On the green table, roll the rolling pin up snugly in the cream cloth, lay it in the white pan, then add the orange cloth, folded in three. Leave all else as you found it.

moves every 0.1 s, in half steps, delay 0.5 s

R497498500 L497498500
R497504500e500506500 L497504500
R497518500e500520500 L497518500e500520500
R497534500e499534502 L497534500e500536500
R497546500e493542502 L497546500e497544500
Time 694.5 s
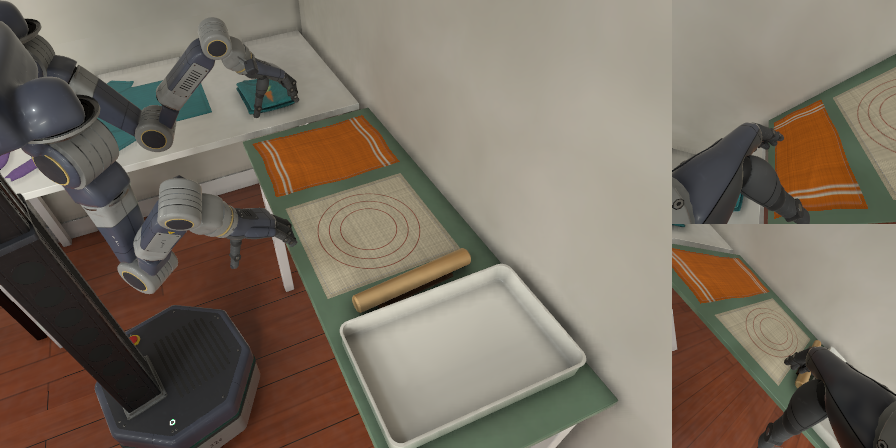C546 R452675400500600500581500559096t515488623i521606624m504606625r487607622l472604602e391684399 L453660510500600500419500441096t515512623i521394624m504394625r487393622l472396602e376663495

R497548500e490542502 L497548500e496546499
R497544500e496540502 L497544500e497542500
R497532500e507540498 L497532500e503536503
R497516500e515530494 L497516500e507524501
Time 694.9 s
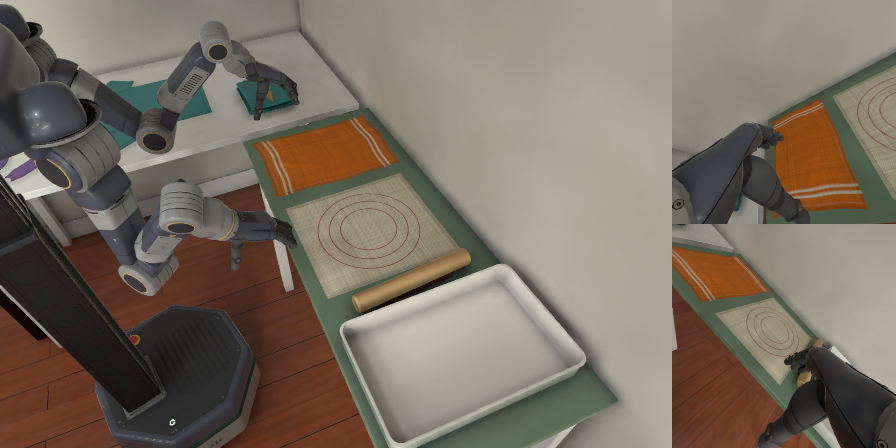C546 R452678400500600500581500559096t515488623i521606624m504606625r487607622l472604602e391686399 L453663510500600500419500441096t515512623i521394624m504394625r487393622l472396602e376664495

hold
hold
hold
hold
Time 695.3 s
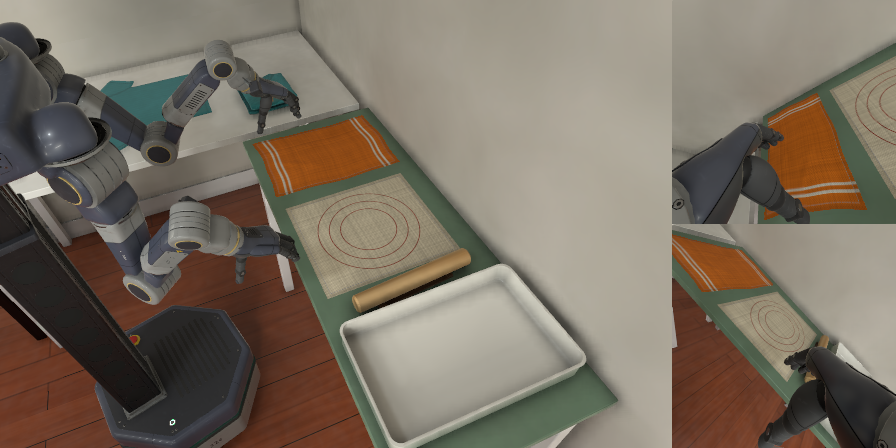C546 R452689400499600500581500559096t515488623i521606624m504606625r487607622l472604602e389695400 L453673510500600500419500441096t515512623i521394624m504394625r487393622l472396602e376674495

hold
L497500500 B501496498
B504487492
B508475485
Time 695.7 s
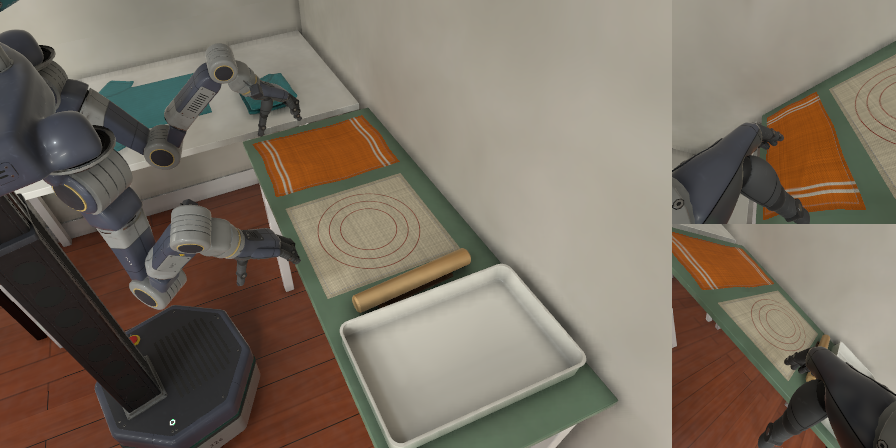C546 R452690400500600500581500559096t515488623i521606624m504606625r487607622l472604602e391699399 L453674510500600500419500441096t515512623i521394624m504394625r487393622l472396602e377677495

B512464478
B515455472
B516448468
B517443466
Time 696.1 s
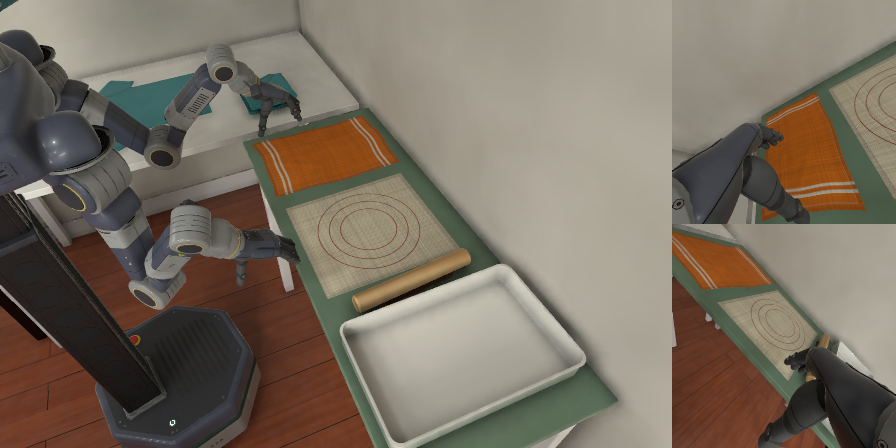C546 R452690399500600500581500559096t515488623i521606624m504606625r487607622l472604602e391699399 L454674510500600500419500441096t515512623i521394624m504394625r487393622l472396602e377677494

B518441465
B518441464
B517444466
B515450469
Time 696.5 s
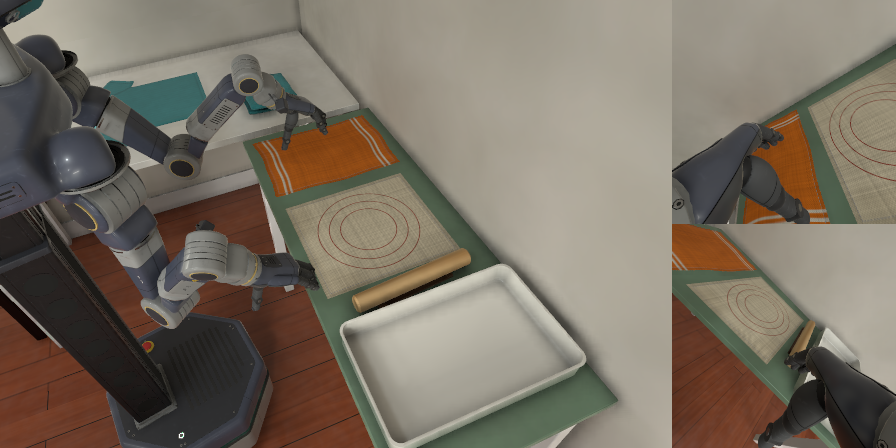C546 R465690380500600500585500553096t515488623i521606624m504606625r487607622l472604602e402699386 L475675490500600500415500447096t515512623i521394624m504394625r487393622l472396602e393677483

B513457474
B510466480
B507478486
B504490493
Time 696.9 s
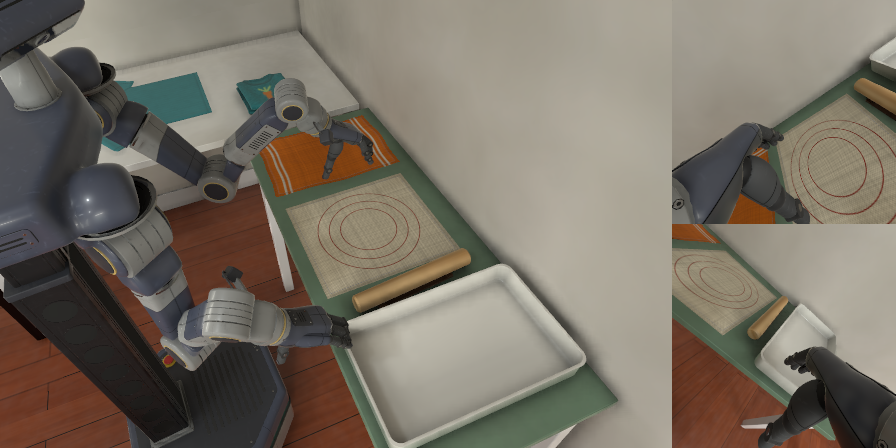C546 R480690350500600500590500543096t515488623i521606624m504606625r487607622l472604602e418699363 L502674458500600500410500457096t515512623i521394624m504394625r487393622l472396602e420677460

hold
hold
hold
hold
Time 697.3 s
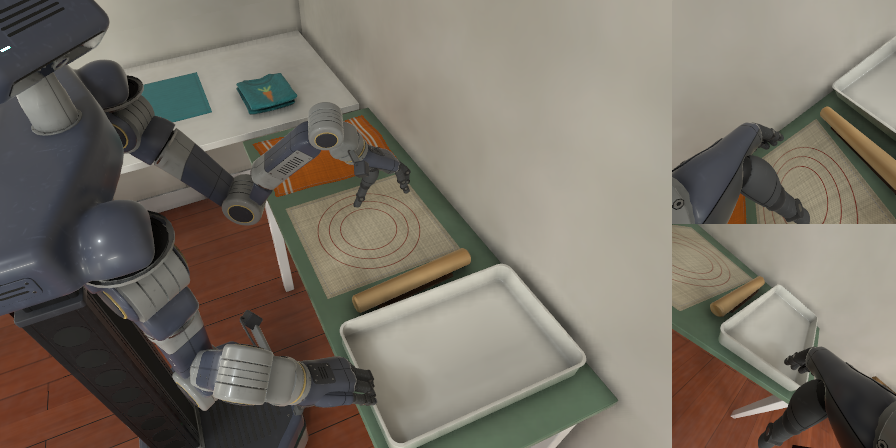C546 R488690328499600500593500536096t515488623i521606624m504606625r487607622l472604602e428699345 L518674434500600500407500464096t515512623i521394624m504394625r487393622l472396602e438677441

hold
hold
hold
hold
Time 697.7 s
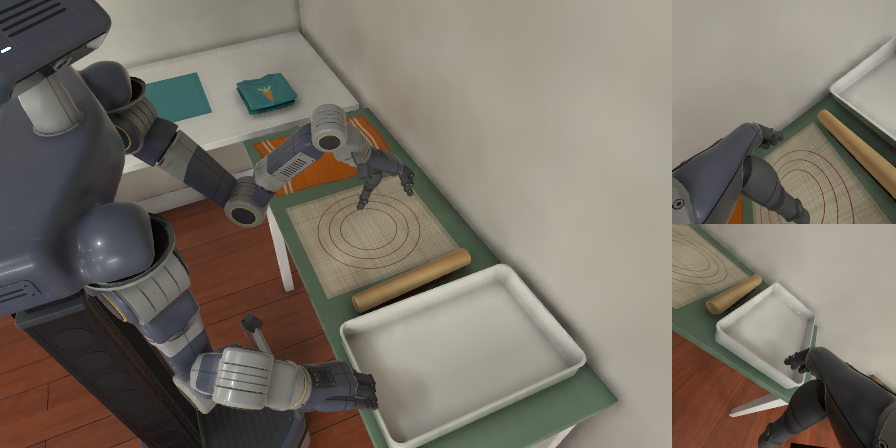C546 R488690328500600500593500536096t515488623i521606624m504606625r487607622l472604602e429699342 L518674434500600500407500464096t515512623i521394624m504394625r487393622l472396602e440677438

R497500516t500505501i500495501m500494500r500494500l500496502 L489502507t500495501i500505501m500506500r500506500l500504502
R498502534t500512501i500488501m500488500r500488500l500491505 L480508512t500489501i500512501m500512500r500512500l500509505
R499504558499500502500t500512501i500487501m500488500r500488500 L467516525499500502500t500488501i500513501m500512500r500512500
R502508581t500513500i500489500m500488500r500488500l501494503 L457522535t500487500i500511500m500512500r500512500l501506503
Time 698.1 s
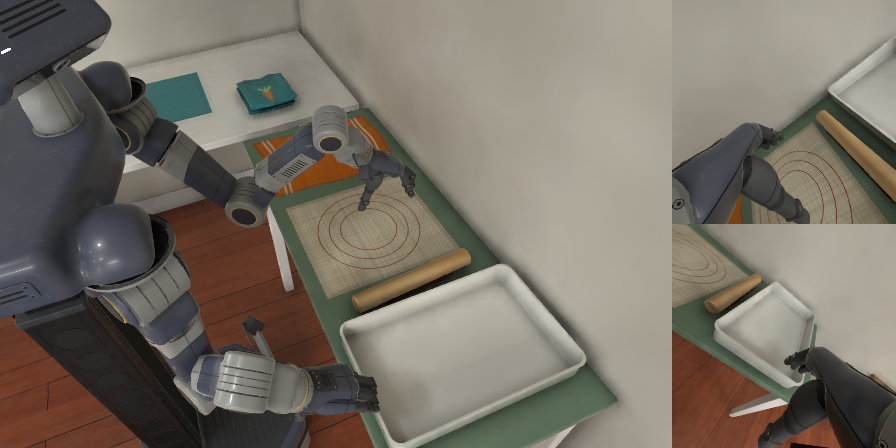C546 R489690327500600500593500536096t515488623i521606624m504606625r487607622l472604602e429699342 L519674433500600500407500464096t515512623i521394624m504394625r487393622l472396602e441677438

R500508595499500502500t500512500i500489500m500488500r500488500l501492503 L452526538497500503500t500488500i500511500m500512500r500512500l501508503
R501508598500500503500t500504500i500499500m500499500r500494500 L447526537499500504500t500496500i500501500m500501500r500506500
R501510598500500503500t501519499i500491500m500495500r500494500l500491502 L446526539499500504500t501481499i500510500m500505500r500506500l500509502
R501510598499500502500t500501500i500500499m500499500 L449528538t500499500i500500499m500501500
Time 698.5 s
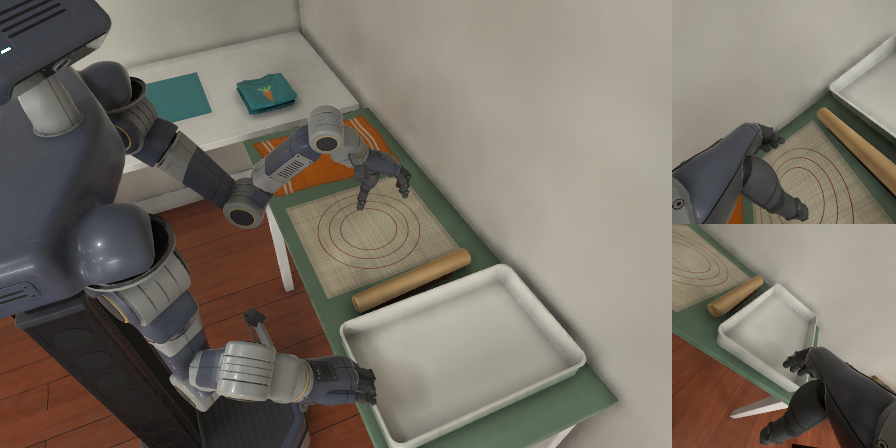C546 R489690332499600500593501536086t515496624i521596626m504598625r488598622l472598605e427699344 L516676434500600500407500464086t515504624i521404626m504402625r488402622l472402605e439679439

R502510597499500502500t501517498i500490499m500493499l500497500 L449528538499500504500t501483498i500509499m500507499l500503500
R502510597500500503500t499495500i500499500m500496500 L447526537t499505500i500500499m500503500
R501510598500500503500 L447526540499500504500i500500501
R501510598 L449528538i500498501
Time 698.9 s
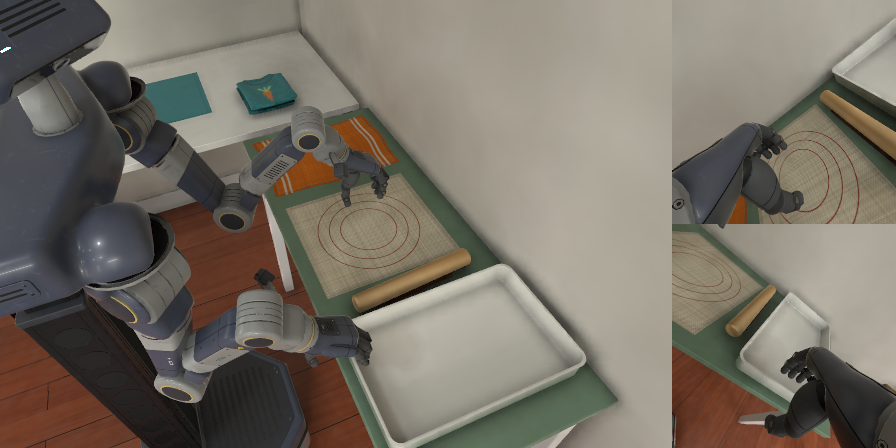C546 R489693353497600499593503536065t515508624i521587626m504588625r488586622l473589609e419698347 L505682443497600499407497464065t515493624i521413626m504412625r488414622l473411609e431685442

R502510597500498503500i500501500 L449528538
R502510597 L447526537497500503500
R502510597500500503500 L447526537
R502510597500500503500 L449528538499500504500
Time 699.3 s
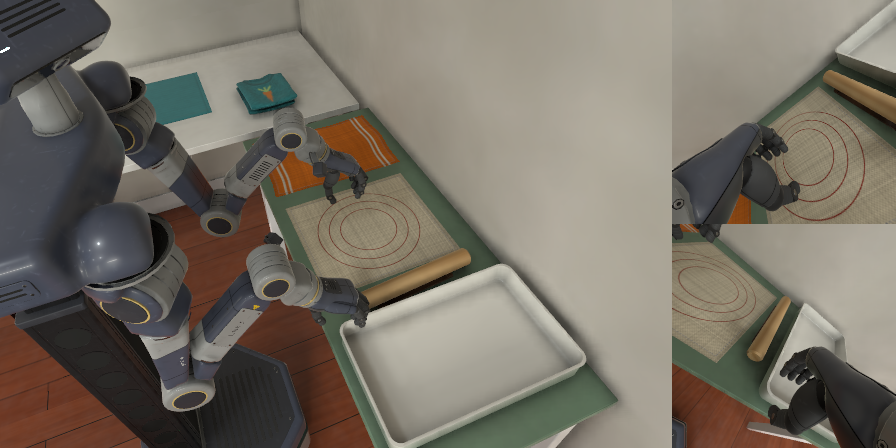C546 R489695374494600498593506535049t515517624i521580625m504582625r488583622l473585609e420698343 L494688451495600498407495464050t515483624i521419625m504417625r488417622l473415609e421691444

R501512591500500503500 L451530535
R500518582500500503500e557484525 L457532532500500503500
R499530558 L467538522
R499542533 L480548512499500502500
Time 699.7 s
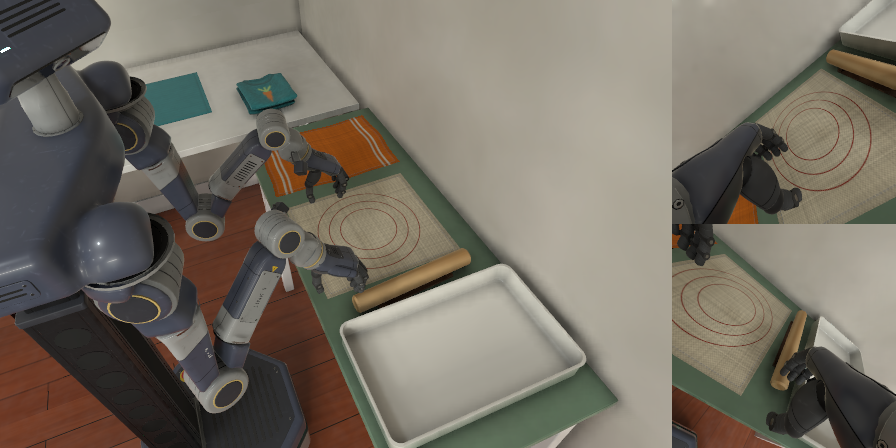C546 R490698396493600497593508536056t515511624i521582625m504582625r488583622l473585609e434698343 L483694459493600497407492465056t515489624i521418626m504417625r488417622l473415609e410696445

R497550513 L489552504
R499550502 L496550499
R500540497 L498540499
R500524497 L500526497
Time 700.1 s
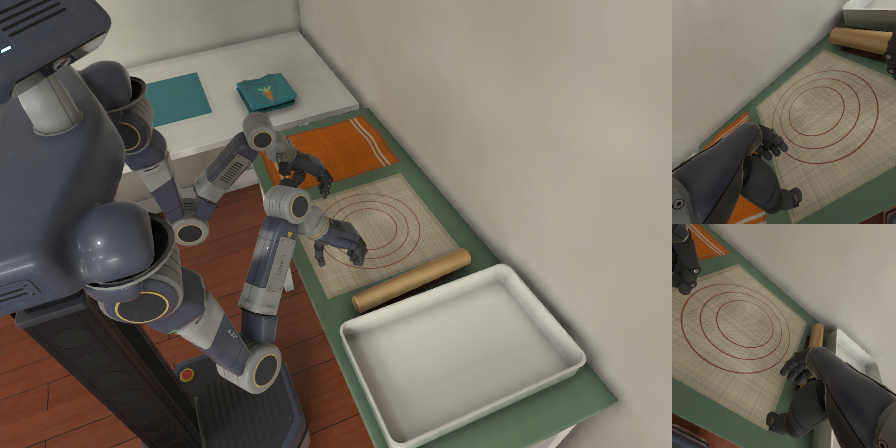C546 R490702415491599496593510536056t515511624i521582625m504582625r488583622l473585609e449695349 L473701467491600496407490465056t515489624i521418626m504417625r488417622l473415609e398698445

R498510499 L500512497
R498504499500500500500 L500502500
R498500499
hold
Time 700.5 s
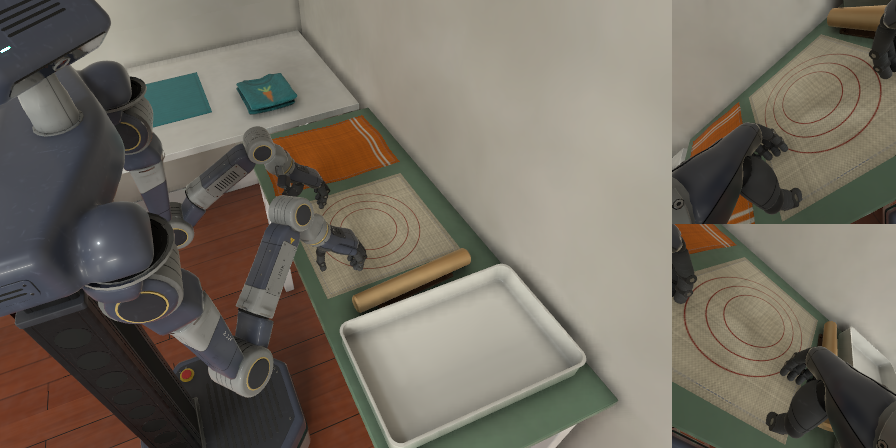C546 R490712418490599496593510536056t515511624i521582625m504582625r488583622l473585609e445696347 L471712468490599496407489465056t515489624i521418626m504417625r488417622l473415609e389699442

hold
hold
hold
R498496499 L497498497
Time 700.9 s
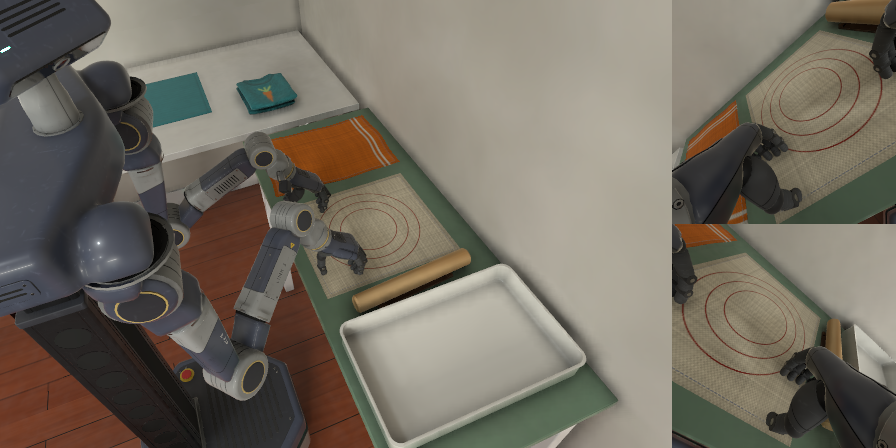C546 R490715418490599496593510536056t515511624i521582625m504582625r488583622l473585609e443697346 L471715468490599496407490465056t515489624i521418626m504417625r488417622l473415609e387699442

hold
L498498499
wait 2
R498502499 L498500499
R498504499 L498504499
R497508497 L498508499
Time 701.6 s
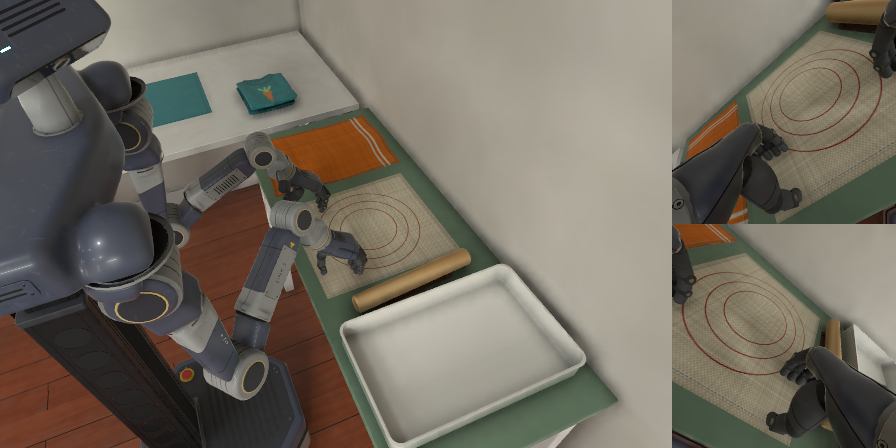C546 R490714418490599496593510536056t515511624i521582625m504582625r488583622l473585609e443697347 L471715468490599496407490465056t515489624i521418626m504417625r488417622l473415609e386699442

R497510497 L497510497
R498510499 L497510497
R497508500 L498508499
R497508500 L498508499
R498508499 L498508499
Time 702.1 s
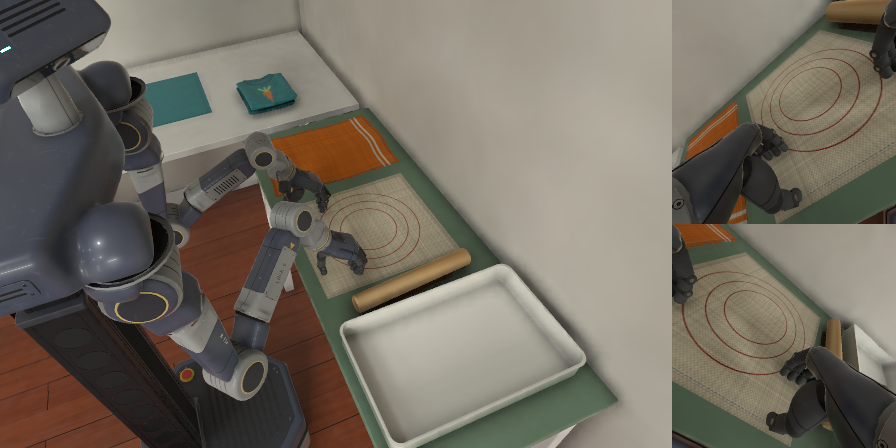C546 R490715418490599496593510536056t515511624i521582625m504582625r488583622l473585609e442697346 L471715468490599496407490465056t515489624i521418626m504417625r488417622l473415609e386699442

R498506499 L497508500
R498506499m500501500
Ri500501500 Li500499500
hold
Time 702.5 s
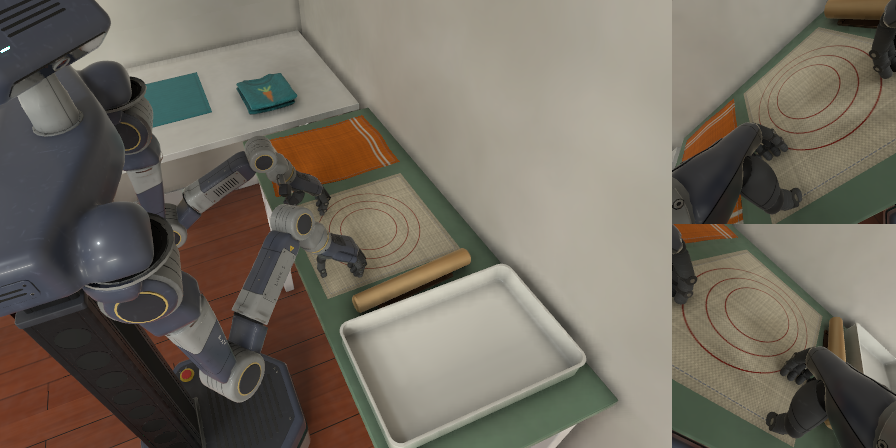C546 R490717418490599496593510536056t515511624i521582625m504582625r488583622l473585609e441697346 L471717467491599496407490465056t515489624i521418626m504417625r488417622l473415609e385699442

hold
R495506496m500502501 L494508498
R489504494 L488506496
R481504492i500501500 L478506492i500498499
R470504489 L469506488
R460504486 L461504484i500501500
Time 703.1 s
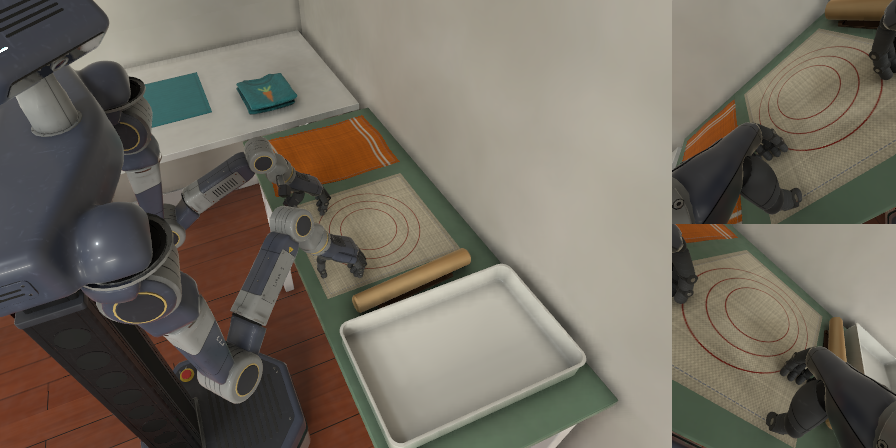C546 R490718418491600497593509536055t515511624i521581625m504581625r488583622l473585609e440697346 L471718468492600496407491465056t515489624i521419625m504418625r488417622l473415609e384699441

R458502485i500499500 L458502485
R461502484 L460502486m500501501
R463502486m500498500 L462502487i500501500
R467502486 L468504489
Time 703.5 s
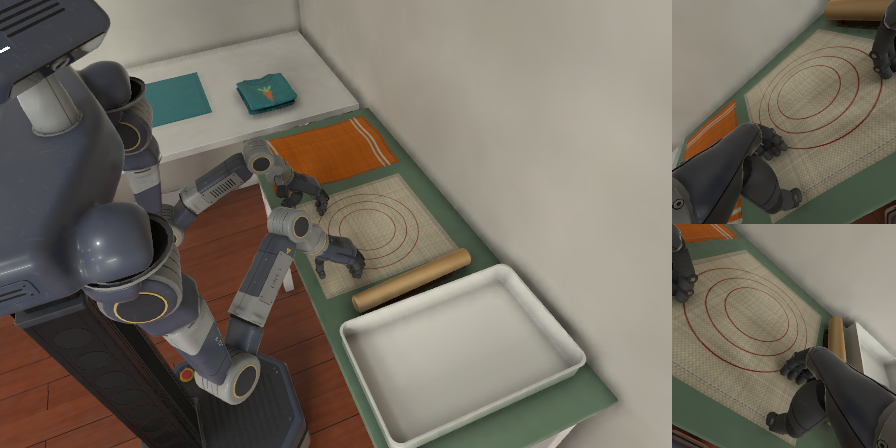C546 R489718418491600497593509536057t515511624i521583625m504584625r488583622l473585609e438698345 L469718467492600496407491465057t515489624i521416625m504417625r488417622l473415609e382698441

R475504490 L476504491
R485502496 L484504495
Lm499501500
R497502497m499499501 L496504499
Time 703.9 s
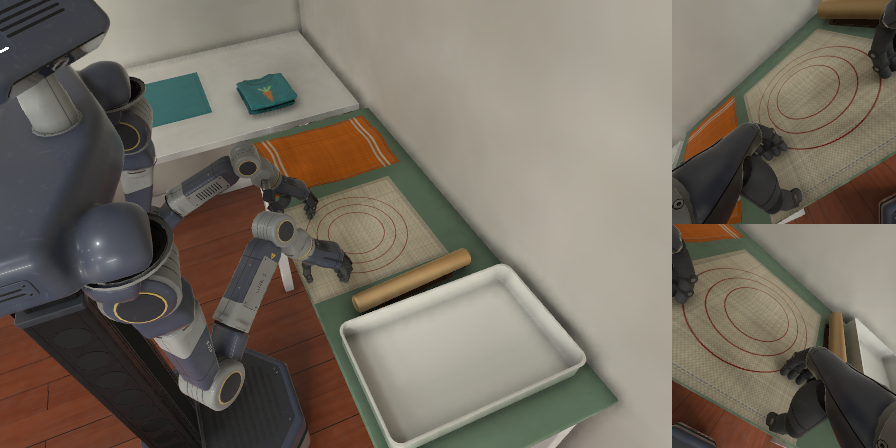C546 R481718415491600497593509536057t515511624i521582625m504584625r488583622l473585609e431699343 L461718464491600496407491465057t515489624i521417625m504417625r488417622l473415609e374697439

hold
hold
R498494499t500497500i500503500m500503500r500503500l500503500 L496492499t500496500i500504500m500504500r500503500l500502500
R498482499499498502500t500488500i500512500m500513500r500511500l500507499 L496482499500498500500t501494500i500503500m500501500r500506500l500506500
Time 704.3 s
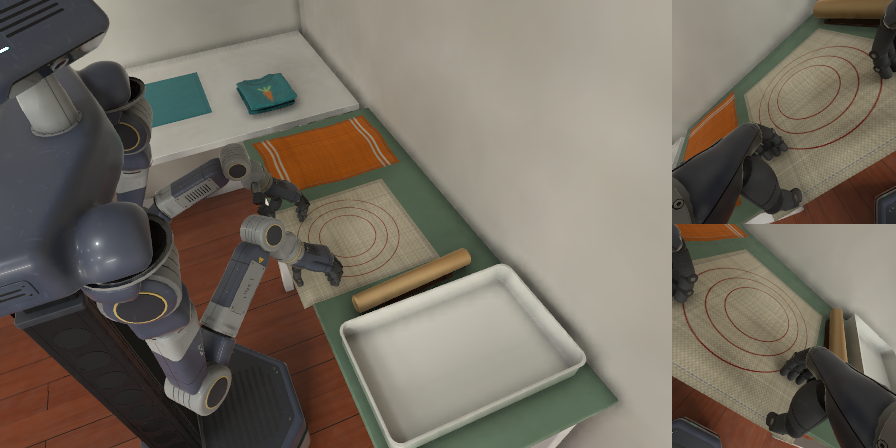C546 R476718413491600497593510536056t515511624i521582625m504582625r488583622l473585609e426699341 L456718462491600496407491465057t515489624i521417625m504417625r488417622l473415609e368696438

R503466500500492500500m500514500r500512500l500507498 L496472499503498493500t501480497i500510499m501505499r500506500l500506500
R507456498501486498500i500508500m500509500l500506498 L493466497506500487500t500497500i500501500m501501500
R514456496501476498500l500504498 L488470496509500479500t501485497i500509499m500507499r500505500l500505500
R518460497503468500500 L485478496510500472500t500508501i500498501m500501501r500499500l500499500
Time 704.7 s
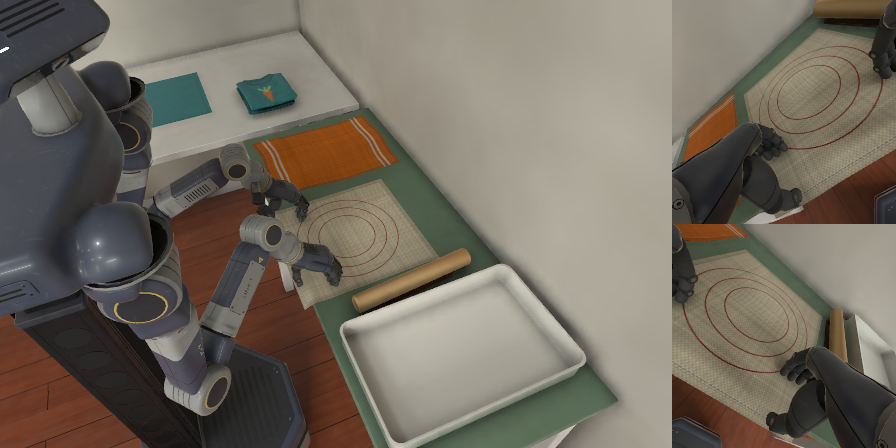C546 R476718413491600497593510536056t515511624i521582625m503582626r488583622l473585609e426699341 L456718462491600496407490465056t515489624i521418625m503418625r488417622l473415609e368696438

R524464496503464500500 L483484496511500470500
R528470494503464500500 L481488495511498470500
R536480493503464500500 L482494493508498473500m500499500
R545488495503464500500m501499500 L481498495508500478500
